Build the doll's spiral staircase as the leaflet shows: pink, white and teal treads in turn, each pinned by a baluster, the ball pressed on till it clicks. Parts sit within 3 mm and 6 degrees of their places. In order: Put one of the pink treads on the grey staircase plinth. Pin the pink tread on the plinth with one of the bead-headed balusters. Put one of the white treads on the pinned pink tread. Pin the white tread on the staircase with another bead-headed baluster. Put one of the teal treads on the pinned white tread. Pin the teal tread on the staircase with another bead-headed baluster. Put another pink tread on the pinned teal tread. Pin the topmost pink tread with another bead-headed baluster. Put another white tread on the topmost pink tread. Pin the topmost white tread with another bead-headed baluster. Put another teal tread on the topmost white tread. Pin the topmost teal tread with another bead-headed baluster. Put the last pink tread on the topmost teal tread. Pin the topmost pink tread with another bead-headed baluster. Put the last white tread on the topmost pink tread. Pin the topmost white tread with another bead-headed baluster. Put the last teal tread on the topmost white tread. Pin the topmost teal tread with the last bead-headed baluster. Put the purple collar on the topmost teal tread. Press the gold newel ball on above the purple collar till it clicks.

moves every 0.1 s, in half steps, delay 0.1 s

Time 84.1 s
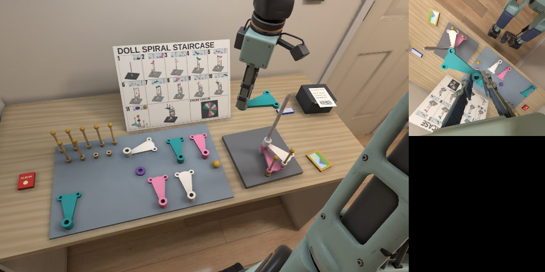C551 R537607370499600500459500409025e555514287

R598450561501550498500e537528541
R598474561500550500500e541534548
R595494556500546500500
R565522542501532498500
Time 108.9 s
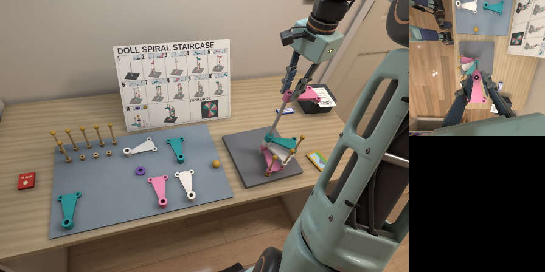C551 R571616386502600501444500583025e556522303

R497570497520500472500
R497570497520500470500
R495572497520500470500
R494574498520498472500
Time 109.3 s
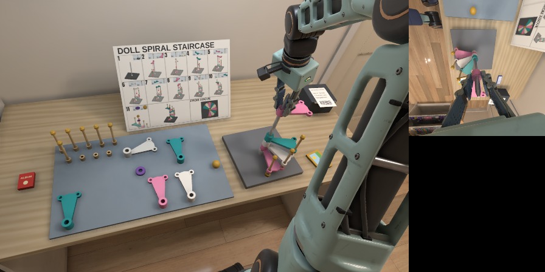C551 R570632386523596516444500583025e550519300

R496574499514498477500
R496576499510500484500
R496566499506500491500e475524539
R498552499
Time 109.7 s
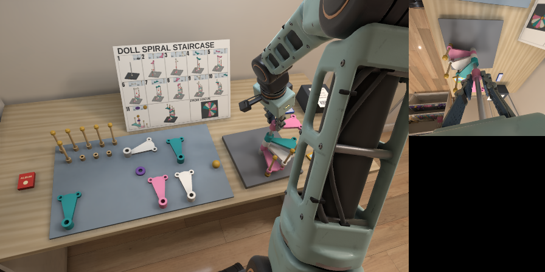C551 R570647386536590524444500583025e540522307

R498534499
R500520500
hold
R500502500
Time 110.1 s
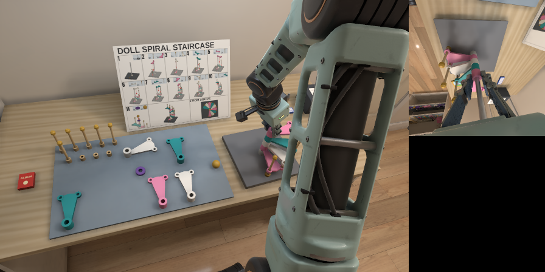C551 R570655385538589526443500582025e538525312

hold
hold
R500500500
hold
hold
R500500500500500500515
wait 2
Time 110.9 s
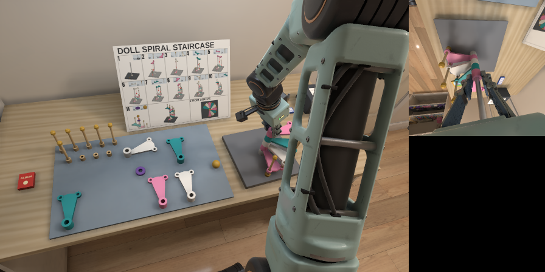C551 R570655385538589526443500583026e538525312

hold
R500498500
R495488497
R489476493
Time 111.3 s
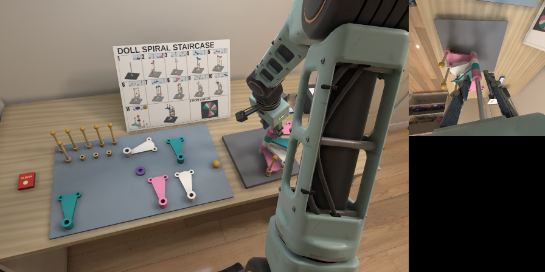C551 R570655385538589526443500583040e538525312

R480456489
R469440484498500501490
R449444482494500507500
R426458483491500512500
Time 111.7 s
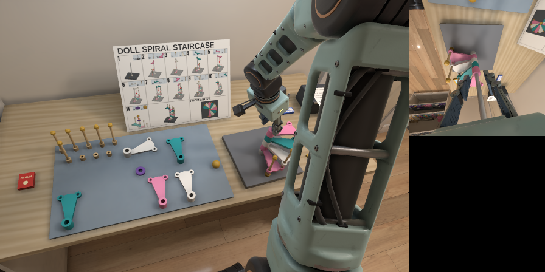C551 R565646383537589526443500582038e538520304

R405478485487500517500
R388494487484500523500
R381506488483500525500
R377510488483500525500e500514525
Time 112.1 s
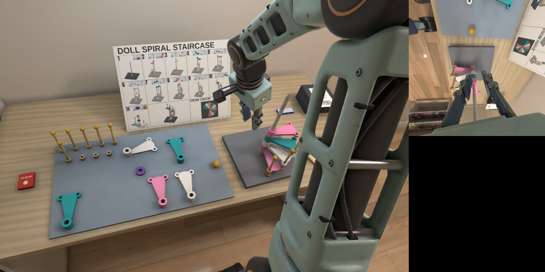C551 R545640379526595518443500582030e537518300

R379510489484500521500e496516530
R380512491487500517500e486518529
R376512490490498514500e478518529
R377512488491498512500
